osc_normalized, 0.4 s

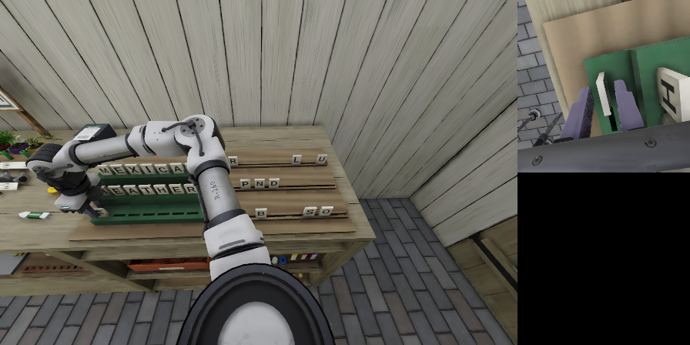R 571 517 81, 0 19 -98, 100 1 0, 26. Base. Camera 249 -2 596, 67 -2 -74, -3 -100 0

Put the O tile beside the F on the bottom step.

[-0.001, -0.371, 0.302, 0.000, 0.000, 0.000, 0.53, 0.000, 0.000, 0.000]
